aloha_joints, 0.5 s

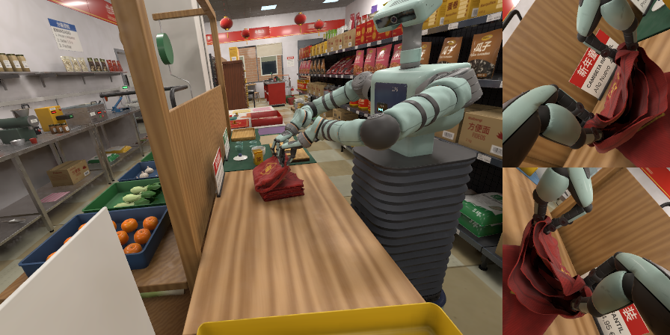R joints 51 51 -54 117 43 -73 70, 519 -114 972, 32 1 -95, 85 44 29, 4, tips 11 27 105, 19 42 106, 2 44 107. L joints 75 37 -79 108 44 -81 97, 518 1 971, 32 1 -95, -86 41 -29, 0, tips 14 -28 105, 20 -39 105, 4 -39 106. Torso joints 293. Base. Camera 711 891 1333, -6 -93 -37, -99 11 -10
[1.310, 0.651, -1.374, 1.887, 0.767, -1.421, 1.692, 0.00, 0.014, -0.028, 0.105, 0.020, -0.039, 0.105, 0.004, -0.039, 0.106, 0.886, 0.894, -0.943, 2.045, 0.747, -1.269, 1.226, 0.04, 0.011, 0.027, 0.105, 0.019, 0.042, 0.106, 0.002, 0.044, 0.107, 0.293, 0.000, 0.000, 0.000]

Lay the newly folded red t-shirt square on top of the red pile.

[1.272, 0.625, -1.383, 1.927, 0.719, -1.514, 1.763, 0.00, 0.014, -0.042, 0.101, 0.017, -0.032, 0.102, 0.004, -0.034, 0.104, 0.829, 0.909, -0.945, 2.090, 0.667, -1.244, 1.234, 0.00, 0.014, 0.043, 0.100, 0.017, 0.033, 0.102, 0.004, 0.036, 0.103, 0.293, 0.000, 0.000, 0.000]
